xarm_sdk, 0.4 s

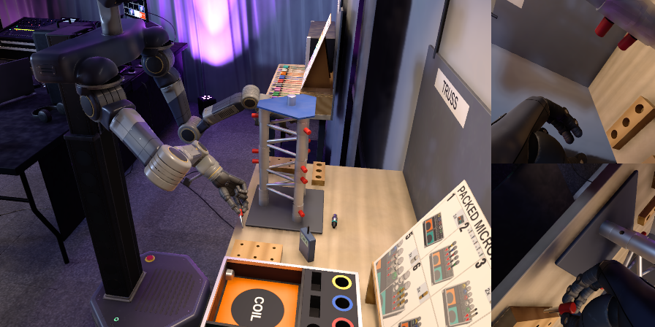R 454 -156 87, 54 -71 -45, 50 70 -51, 6, tips 15 35 124, 24 59 126, 6 54 124, -10 43 56, -22 42 51. L 596 250 192, 25 39 -89, -97 3 -26, 19, tips 15 -29 124, 23 -64 125, 6 -63 125, -10 -40 66, -22 -39 60. Base. Camera 671 -1190 861, -16 86 -49, 98 18 -2
right.set_servo_cartesian([454.0, -155.5, 87.2, -131.0, 47.3, -175.3])
right.set_gripper_position(53)
right.move_thumb(14.9, 35.3, 124.2)
right.move_index(23.9, 58.8, 125.9)
right.move_middle(6.2, 53.9, 124.4)
right.move_ring(-10.5, 42.9, 55.9)
right.move_little(-21.9, 41.7, 51.1)
left.set_servo_cartesian([595.5, 250.4, 191.6, -163.7, 22.5, -85.6])
left.set_gripper_position(171)
left.move_thumb(14.9, -29.3, 124.3)
left.move_index(23.4, -64.1, 125.2)
left.move_middle(6.3, -63.2, 124.7)
left.move_ring(-9.7, -40.1, 66.2)
left.move_little(-21.6, -38.9, 59.8)
base.move(0.0, 0.0, 0.0)

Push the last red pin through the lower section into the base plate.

right.set_servo_cartesian([448.0, -129.6, 82.5, -114.6, 42.1, -151.0])
right.set_gripper_position(0)
right.move_thumb(17.5, 46.1, 121.1)
right.move_index(22.0, 49.6, 122.8)
right.move_middle(6.1, 51.7, 122.7)
right.move_ring(-10.7, 43.2, 55.6)
right.move_little(-21.5, 41.6, 51.1)
left.set_servo_cartesian([632.4, 286.5, 192.1, -178.1, 25.0, -89.5])
left.set_gripper_position(166)
left.move_thumb(14.7, -29.4, 124.3)
left.move_index(23.4, -64.2, 125.2)
left.move_middle(6.3, -63.3, 124.7)
left.move_ring(-9.8, -40.2, 65.6)
left.move_little(-21.4, -38.8, 59.9)
base.move(0.2, 0.0, 0.0)
